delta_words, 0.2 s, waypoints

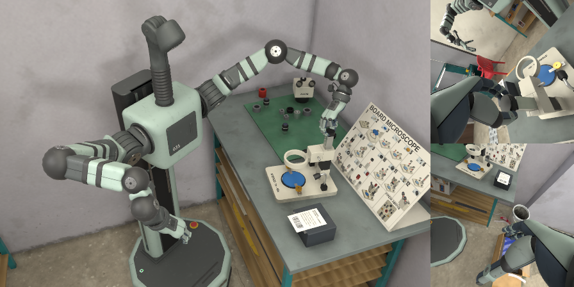R -169 955 754, -32 88 36, 93 35 -3, 81, tips 13 -10 103, 18 89 104, 3 90 105, -11 90 102. L 396 955 1203, 15 97 -20, 80 -1 59, 30, tips 13 -18 105, 21 -62 105, 6 -61 106, -9 -36 47. Base. Camera 1209, -2 64 77, 100 4 0

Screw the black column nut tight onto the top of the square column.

R right 0t500500500i500500500m500500500r500500500 L right 0 tipaway 1 ccw 13 tipleft 1t500500500i500500500m500501500r500500500 B500500500
